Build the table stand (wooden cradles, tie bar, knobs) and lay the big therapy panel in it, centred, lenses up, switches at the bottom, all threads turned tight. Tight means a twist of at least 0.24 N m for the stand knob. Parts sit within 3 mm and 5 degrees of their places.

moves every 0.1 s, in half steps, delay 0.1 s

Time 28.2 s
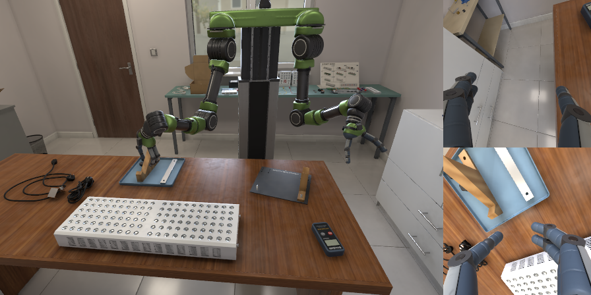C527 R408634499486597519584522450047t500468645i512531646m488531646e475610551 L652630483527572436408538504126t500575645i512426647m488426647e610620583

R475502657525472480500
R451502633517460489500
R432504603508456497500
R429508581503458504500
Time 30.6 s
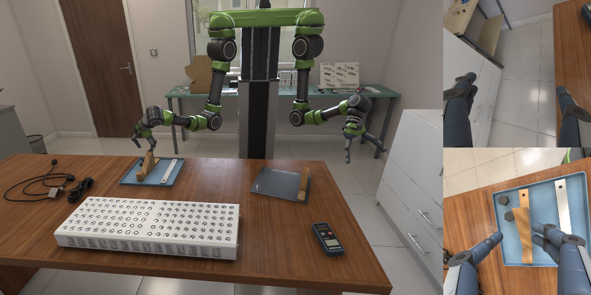C527 R393639533485594529597520484047t500468645i512531646m488531646e479617570 L652630483527572436408538504126t500575645i512426647m488426647e610620583

R505546521500500502500
R503552524
R505550523
R503546520498500500500
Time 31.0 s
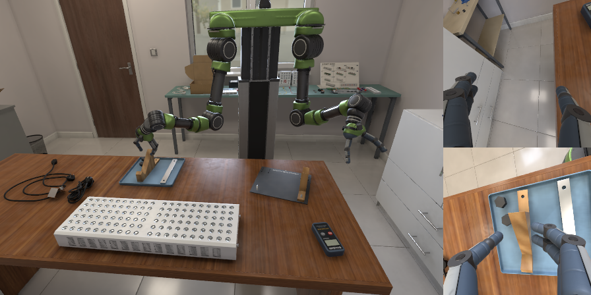C527 R394647536484594529596521484047t500468645i512531646m488531646e482618573 L652630483527572436408538504126t500575645i512426647m488426647e610620583

R505542518
R504536514
R504534514
R504530512
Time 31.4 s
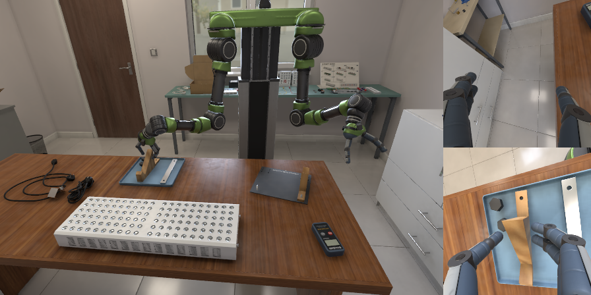C527 R394653539484595529597521484047t500468645i512531646m488531646e484619575 L652630483527572436408538504126t500575645i512426647m488426647e610620583

R501522510
hold
R501504504
hold
